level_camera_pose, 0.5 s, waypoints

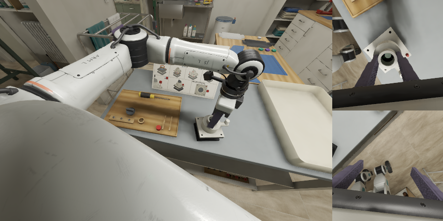R 404 259 -32, 0 100 0, 47 1 -88, 128. L 205 412 263, 0 100 0, 48 0 88, 47. Base. Head 32 52. Camera 525, 0 79 61, 100 0 0
R601565242500600500547501412128 L551603316500600500548500588047 B500500500 E500500

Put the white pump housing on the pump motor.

L551603316500600500548500588057
